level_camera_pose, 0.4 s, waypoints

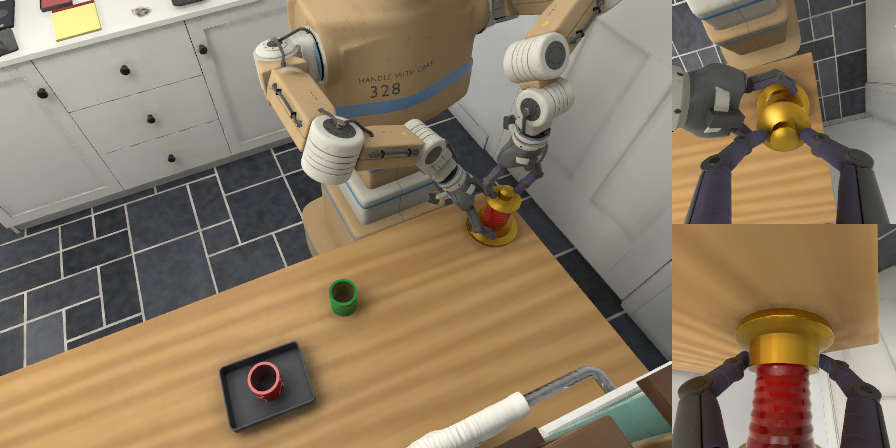R 323 829 571, 68 71 -19, 27 0 96, 72, tips 0 -45 146, 0 44 147. L 326 726 571, 1 100 0, 98 -1 19, 38, tips 0 27 146, 0 -27 147. Base. Camera 860, -4 82 56, 100 5 0
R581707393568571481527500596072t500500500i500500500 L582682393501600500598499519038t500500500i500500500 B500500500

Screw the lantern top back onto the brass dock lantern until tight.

R581707393568571481527500596058t500539490i500447481 L582682393501600499545500589036t500498500i500503500
